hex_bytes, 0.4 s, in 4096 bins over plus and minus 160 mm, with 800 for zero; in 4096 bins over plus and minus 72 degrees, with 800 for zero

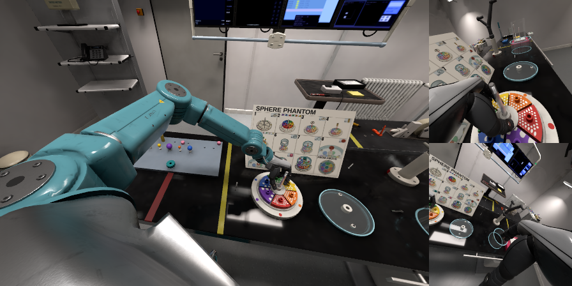R 473 138 -69, 0 100 0, 63 0 77, 96, tips 15 -12 123, 21 106 124, 4 106 125. L 254 489 306, 14 92 -38, -93 -2 -38, 21, tips 16 -21 124, 15 -72 126, 7 -43 67. Base. Head 39 42. Camera 565, 0 67 74, 100 0 0

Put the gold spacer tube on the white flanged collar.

80080080080080080000080080080080080080080080080058B91C6578437E575FC4A8008008008008008007F37F4837800800800800800
